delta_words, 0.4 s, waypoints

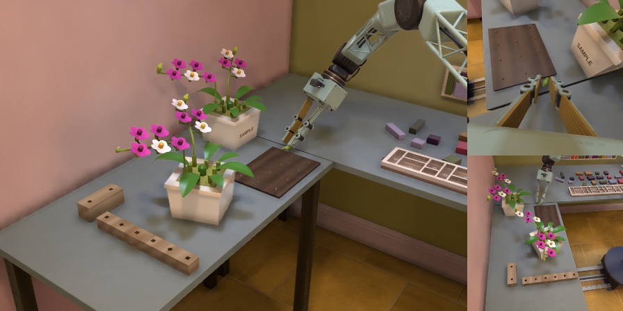R 209 889 1719, -56 77 -31, -48 0 88, 24. Camera 921, 0 49 87, 100 -1 0

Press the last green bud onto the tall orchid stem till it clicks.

R left 7 down 10 near 3 tipaway 0
